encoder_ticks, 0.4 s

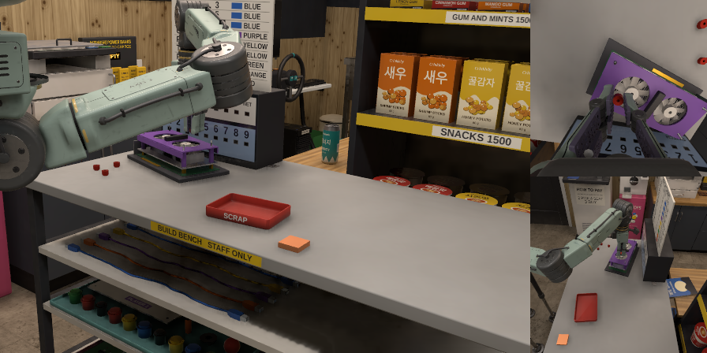R joints 27 106 -78 88 105 -102 -135, 730 177 121, 1 0 -100, -34 94 0, 14. Torso joints 618. Base. Camera -123 -876 400, 69 66 -29, 70 -72 4
2355,3249,1165,3054,3247,887,512,14,618,0,0,2048

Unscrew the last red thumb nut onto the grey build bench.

2276,3271,1171,3158,3291,912,700,8,617,0,0,2048
